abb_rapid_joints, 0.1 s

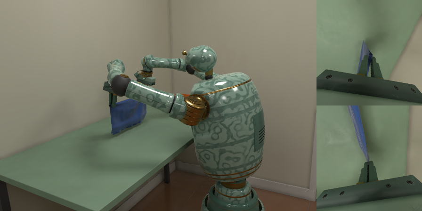R joints 127 26 -96 78 133 -110 -3, 626 -150 191, 24 -1 -97, 97 1 24, 2. L joints 129 28 -98 79 135 -108 -4, 623 157 193, 23 0 -97, 97 1 23, 10. Torso joints 205. Base. Camera -395 1278 548, 53 -82 -24, -85 -53 -5
T_ROB_R: MoveAbsJ [127.2,26.4,-95.7,78.3,133.3,-110.2,-3.4], vmax, fine, tool0;
T_ROB_R: g_MoveTo 2.1;
T_ROB_L: MoveAbsJ [129.2,27.8,-98.3,79.3,134.6,-107.9,-4.0], vmax, fine, tool0;
T_ROB_L: g_MoveTo 10.3;
Set_torso [204.6];
Set_base [0.0,0.0,0.0];

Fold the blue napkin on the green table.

T_ROB_R: MoveAbsJ [125.2,27.5,-95.8,81.1,130.5,-108.0,-2.9], vmax, fine, tool0;
T_ROB_R: g_MoveTo 0.0;
T_ROB_L: MoveAbsJ [127.2,29.1,-98.4,82.2,131.6,-105.5,-3.4], vmax, fine, tool0;
T_ROB_L: g_MoveTo 5.0;
Set_base [0.0,0.1,0.0];
